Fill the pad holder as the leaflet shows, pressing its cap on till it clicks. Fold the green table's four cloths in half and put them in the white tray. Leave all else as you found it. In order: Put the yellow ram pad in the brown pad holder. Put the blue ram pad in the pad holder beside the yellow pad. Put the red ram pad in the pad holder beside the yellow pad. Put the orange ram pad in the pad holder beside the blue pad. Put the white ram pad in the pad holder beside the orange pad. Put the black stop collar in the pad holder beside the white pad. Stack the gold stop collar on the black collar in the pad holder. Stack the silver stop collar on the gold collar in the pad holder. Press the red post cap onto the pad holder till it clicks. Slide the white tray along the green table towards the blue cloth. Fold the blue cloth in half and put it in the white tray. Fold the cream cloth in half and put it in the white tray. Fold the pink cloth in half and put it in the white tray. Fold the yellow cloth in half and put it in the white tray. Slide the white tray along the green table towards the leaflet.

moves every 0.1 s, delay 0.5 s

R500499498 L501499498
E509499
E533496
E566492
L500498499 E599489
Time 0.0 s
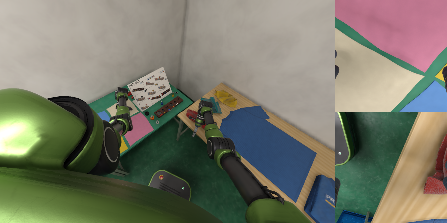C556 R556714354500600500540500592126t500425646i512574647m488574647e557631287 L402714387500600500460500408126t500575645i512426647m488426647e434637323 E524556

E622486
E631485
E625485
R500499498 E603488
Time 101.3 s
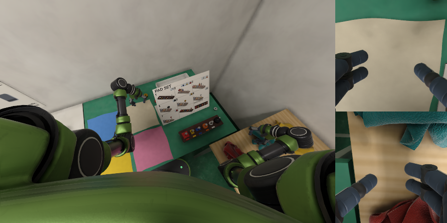C562 R639684301500600500551500414034t500474645i512525646m488525646e574653250 L440686373500600500597500525058t500538646i512463647m488463646e438651286 E508562

L507527512501502500500
L502522504
L500513500
hold
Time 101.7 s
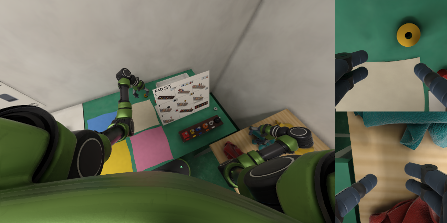C562 R639684301500600500551500414034t500474645i512525646m488525646e574653250 L445689392500600500599500512058t500538646i512463646m488463646e437642305 E508562

hold
hold
hold
hold
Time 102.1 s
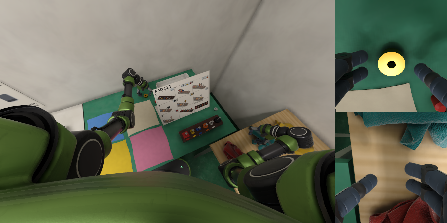C562 R639684301500600500551500414034t500474645i512525646m488525646e574653250 L448698399500600500600500508058t500538646i512463647m488463646e438637312 E508562

L500500499
hold
L501500499
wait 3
L499500499t500496500i500504500m500504500
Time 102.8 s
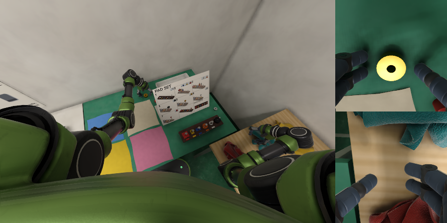C562 R639684301500600500551500414034t500474645i512525646m488525646e574653250 L448700399500600500600500508058t500538646i512463647m488463646e438637312 E508562

Lt500495500i500505500m500505500
L499500498t500495500i500505500m500505500
Lt500495500i500505500m500505500
Lt500495500i500505500m500505500
L500500499t500495500i500505500m500505500
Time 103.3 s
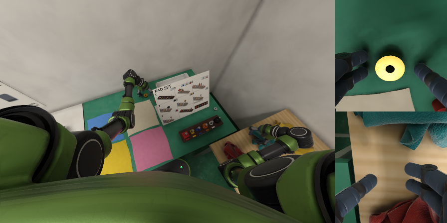C562 R639684301500600500551500414034t500474645i512525646m488525646e574653250 L449700399500600500600500508057t500538646i512463647m488463646e438637312 E508562

Lt500495500i500505500m500505500
Lt500495500i500505500m500505500
Lt500495500i500505500m500505500
Lt500494500i500505500m500505500
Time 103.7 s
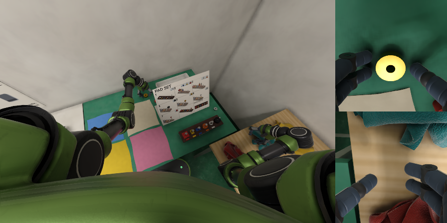C562 R639684301500600500551500414034t500474645i512525646m488525646e574653250 L448700399500600500600500508045t500532646i512469647m488469646e438637312 E508562

Lt500494500i500505500m500505500
Lt500497499i500502500m500501500
Lt500493497i500505498m500504498
Lt500488495i500509497m500508497
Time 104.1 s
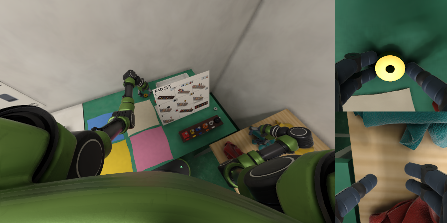C562 R639684301500600500551500414034t500474645i512525646m488525646e574653250 L449700399500600500600500508034t500526646i512475647m488475646e438637312 E508562

Lt500487495i500510497m500510497
Li500511497
hold
hold
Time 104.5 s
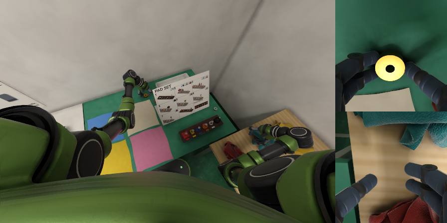C562 R639684301500600500551500414034t500474645i512525646m488525646e574653250 L449700399500600500600500508030t500524646i512477647m488477647e438637312 E508562

L499493499
L499486498
L497476494
L493470487500499500500
L487471475500495500500
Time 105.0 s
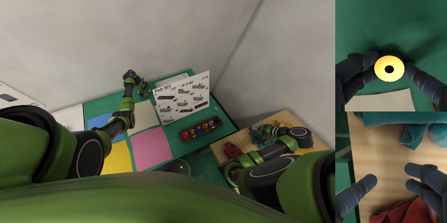C562 R639684301500600500551500414034t500474645i512525646m488525646e574653250 L449700399500600500600500508027t500522645i512478647m488478646e438637312 E508562

L482476463500491500500
L480485454499489500500
L483490450499488500500
L490494447499490500500
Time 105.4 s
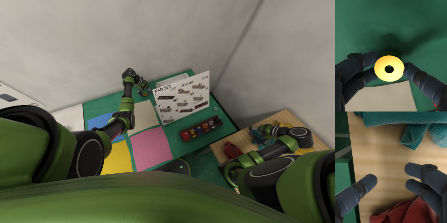C562 R639684301500600500551500414034t500474645i512525646m488525646e574653250 L448695398500600500600500508027t500522645i512478647m488478646e438638310 E508562

L499496447499493500500
L508497447499496500500
L515498448500497500500
L519499449500497500500
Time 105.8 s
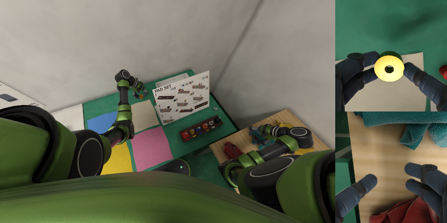C562 R639684301500600500551500414034t500474645i512525646m488525646e574653250 L442687385500600501598500518027t500522645i512478647m488478646e437645299 E508562

L520499450500497500500
L520498450499497500500
L520498449
L520499449499498500500
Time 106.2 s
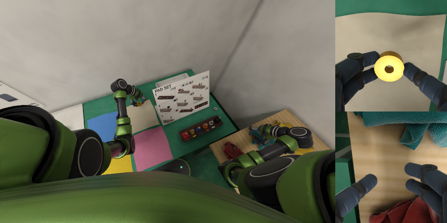C562 R639684301500600500551500414034t500474645i512525646m488525646e574653250 L442686366500600500596500527027t500522645i512478647m488478646e439652282 E508562

L521499450500497500500
L522498451
L525497453500498499500
L531496459499500499500
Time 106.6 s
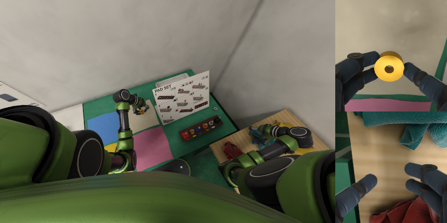C562 R639684301500600500551500414034t500474645i512525646m488525646e574653250 L449685351500600501595500530027t500522645i512478647m488478646e442656263 E508562

L538496466499502499500
L545494477500505500500t500489497i500511496m500510497
L549493485500508500500
L552492491500509499500
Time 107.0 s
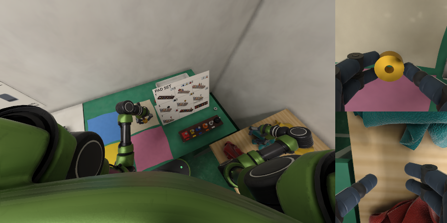C562 R639684302500600500551500414034t500474645i512525646m488525646e574653250 L457685331499600500594501533027t500522645i512478647m488478646e444655244 E508562

L552492494500509499500
L553492495500509499500
L553492495500510499500
L553492495499510499500
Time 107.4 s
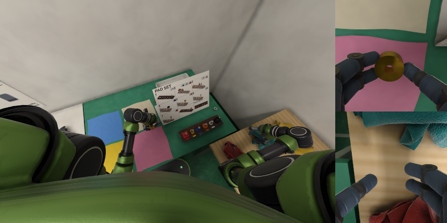C562 R639684302500600500551500414034t500474645i512525646m488525646e574653251 L472683320499600500595501530027t500522645i512478646m488478646e439653234 E508562

L553492496499509499500
L553492498500509499500
L553493501500510499500
L553494505500511499500
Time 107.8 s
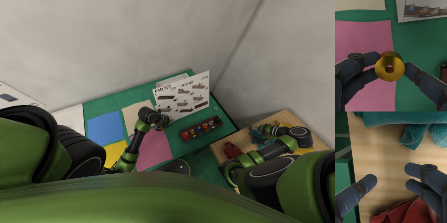C562 R639684302500600500551500414034t500474645i512525646m488525646e574653251 L491681317499600500598501519027t500522645i512478646m488478646e436654241 E508562

L552495508500511499500
L551495511500511499500
L551496513500511499500
L551496514500511499500
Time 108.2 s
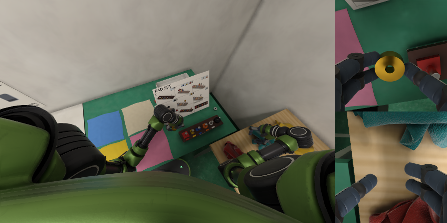C562 R639684302500600500551500414034t500474645i512525646m488525646e574653251 L508679316499600500600501509027t500522645i512478646m488478646e440656253 E508562

L551497514500511499500
L550496515500511499500
L550496515500511499500
L550496515500511499500
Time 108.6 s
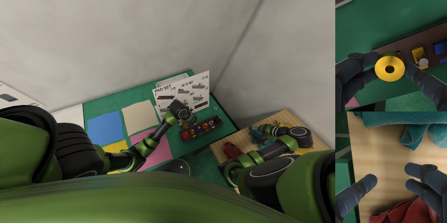C562 R639684301500600500551500414034t500474645i512525646m488525646e573653250 L529677319499600500600501493027t500522645i512478646m488478646e452655265 E508562

L550497514500512499500
L550496514500512499500
L550496514501511499500
L551496514501511499500
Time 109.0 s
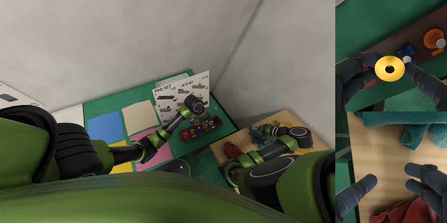C562 R639684301500600500551500414034t500474645i512525646m488525646e573653250 L548676325499600500598501479027t500522645i512478646m488478646e467651276 E508562

L550497514500511499500
L546498513500510499500
L540501511500508499500
L527505508
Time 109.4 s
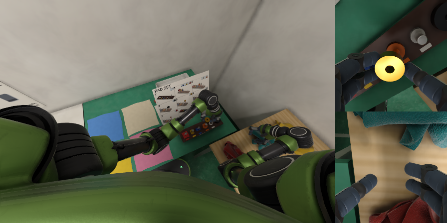C562 R639684301500600500551500414034t500474645i512525646m488525646e573653250 L567676330499600499594501465027t500522645i512478646m488478646e481642285 E508562

L515508504
L505506501
L500503500501500499500
hold
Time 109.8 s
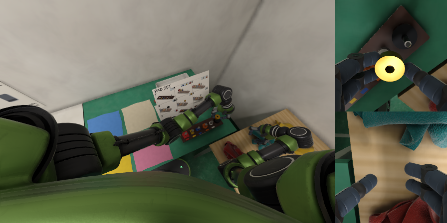C562 R639684301500600500551500414034t500474645i512525646m488525646e573653250 L585675335499600499588501453027t500522645i512478646m488478646e497629294 E508562

L499499499
hold
hold
L499500499
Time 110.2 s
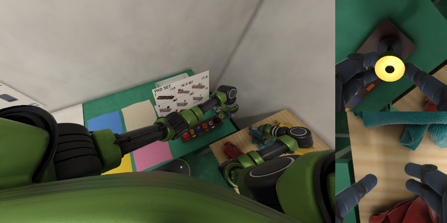C562 R638684301500600500551500414034t500474645i512525646m488525646e573653250 L590678337499600499587500451027t500522645i512478646m488478646e503620297 E508562

L499501499
L499502499
L499502500500500501500
L499503499
L499504499
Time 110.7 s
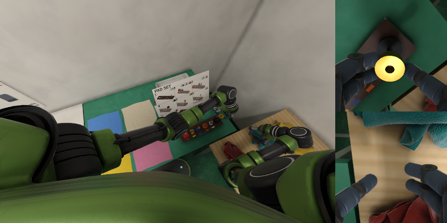C562 R638684301500600500551500414034t500474645i512525646m488525646e573653250 L591678337500600500587500451027t500522645i512478646m488478646e503620297 E508562

L498505499
L498505499
L499498499
hold
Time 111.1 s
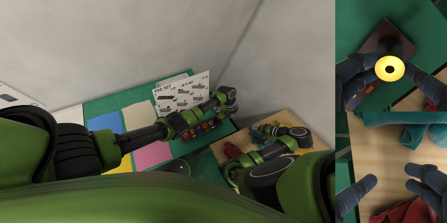C562 R639684301500600500551500414034t500474645i512525646m488525646e573653250 L591679337499600500587501451027t500522645i512478646m488478646e504620297 E508562

hold
hold
L499498499
hold
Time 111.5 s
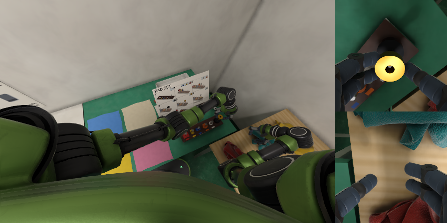C562 R639684301500600500551500414034t500474645i512525646m488525646e573653250 L591682337499600500587501451027t500522645i512478646m488479646e504619297 E508562

hold
L498499499
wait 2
L498500499
L498501499
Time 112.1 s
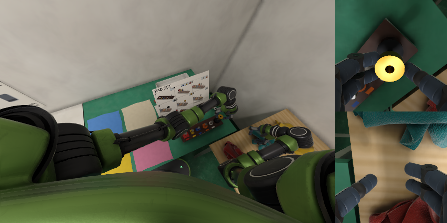C562 R639684301500600500551500414034t500474645i512525646m488525646e573653250 L591680337499600500587501451027t500522645i512478646m488478646e504619297 E508562

L498502499
L498503499
L498504499
L499505499
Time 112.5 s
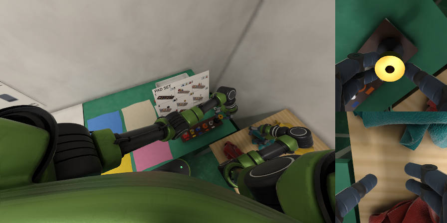C562 R639684301500600500551500414034t500474645i512525646m488525646e573653250 L591680337499600500587501451027t500522645i512478646m488479646e504620297 E508562

L499505499
L499505499
L499505499
L499505499
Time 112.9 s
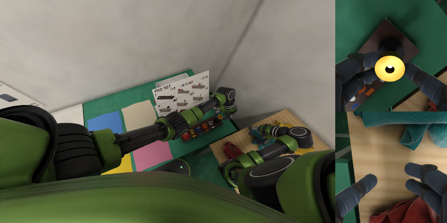C562 R639684301500600500551500414034t500474645i512525646m488525646e573653250 L590681337499600500587501451027t500522645i512478646m488479646e504620297 E508562

L499505499
L499506498
L498506498
L498506499
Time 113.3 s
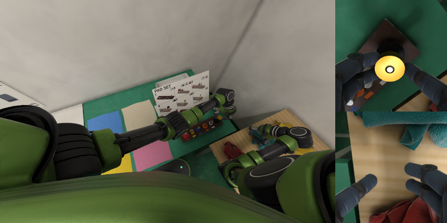C562 R638684301500600500551500414034t500474645i512525646m488525646e573653250 L590684337499600500587501451027t500522645i512478646m488479646e504619297 E508562

L498505499
L499505499
L499505499
L499505499
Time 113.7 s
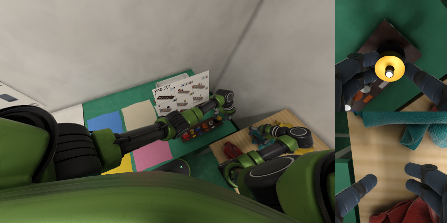C562 R639684301500600500551500414034t500474645i512525646m488525646e573653250 L591687337499600500587501451027t500522645i512478646m488479646e504619298 E508562

L498505499
L499503499
hold
L499498499
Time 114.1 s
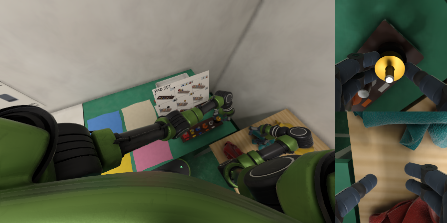C562 R639684301500600500551500414034t500474645i512525646m488525646e573653250 L590689337499600500587501451027t500522645i512478646m488479646e505618298 E508562

hold
hold
L498499499
hold
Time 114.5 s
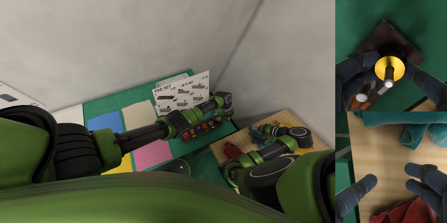C562 R639684301500600500551500414034t500474645i512525646m488525646e573653250 L591691337499600500587501451027t500522645i512478646m488479646e505618298 E508562

hold
Lt500493498i500507498m500507498
Lt500498500i500502500m500502500
Lt500501500i500499500m500499500
